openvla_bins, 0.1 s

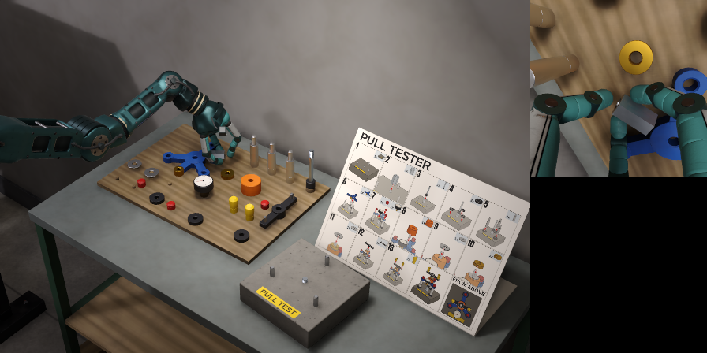R -108 -58 2089, 28 77 57, -96 18 23, 24, tips 0 -16 149, 19 11 151, -19 11 151. Base. Camera 1271, -1 -79 -61

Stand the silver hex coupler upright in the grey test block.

125 125 126 129 120 138 15 128 128 128 128 128 128 128 128 128 128 128 128
